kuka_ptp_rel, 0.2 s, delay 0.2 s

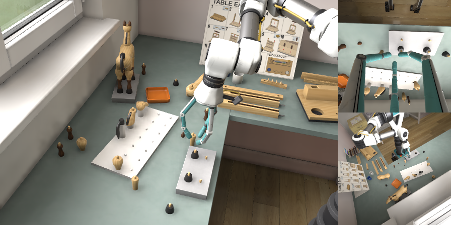R joints 109 47 -109 141 79 -76 33, 461 -106 820, 13 3 -99, 46 88 9, 25, tips 0 -18 199, 16 10 199, -17 10 199. Torso joints 248. Base. Camera 366 727 1535, 17 -78 -60, -97 -25 5

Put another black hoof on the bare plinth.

PTP_REL {A1 0.45, A2 4.36, A3 0.18, A4 -3.41, A5 1.98, A6 -1.14, A7 -10.10}
GRIP(33.5)
SET_thumb({thumb_x 0.0, thumb_y -1.2, thumb_z 0.2})
